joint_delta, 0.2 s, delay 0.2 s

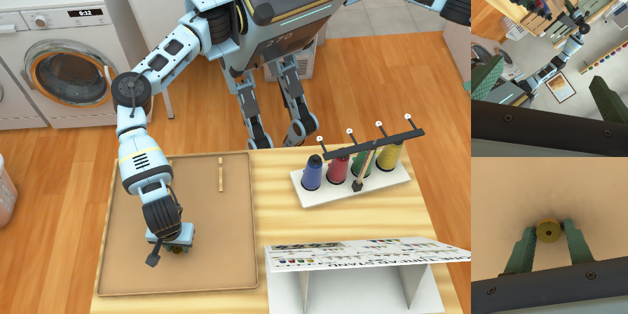R joints 122 67 -112 64 -81 74 29, 516 -602 20, -1 -1 -100, -55 -84 2, 37. L joints 116 28 -56 41 134 -105 52, 616 184 317, -27 -89 -38, 50 -46 73, 110. Torso joints 380. Base. Camera 950 -582 1008, -52 21 -83, 46 89 -6

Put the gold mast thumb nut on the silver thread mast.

R506502502503498507501463 L500500500501500500500500 B500500500
